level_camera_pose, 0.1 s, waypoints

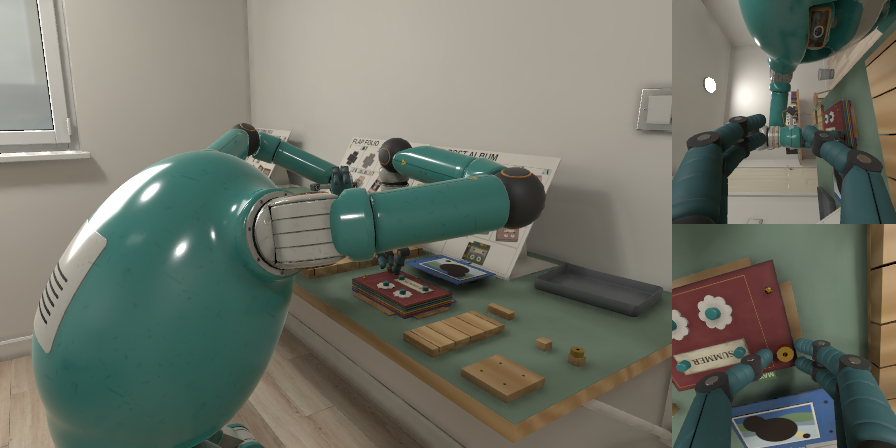R 122 332 1002, -1 100 1, -36 -1 93, 24, tips 0 -21 146, 12 20 147, -12 20 147. L 17 204 1164, 1 -3 -100, 9 100 -3, 39, tips 0 29 146, 12 -28 146, -12 -28 147. Base. Camera 378, 0 24 97, 100 0 0
R530583501499600501464499593024t500500500i500500500m500500500 L504551541501497400509600497039t500500500i500500500m500500500 B500500500

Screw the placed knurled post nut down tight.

R531583501499600501464499593015t500506500i500496500m500495500 Li500500501
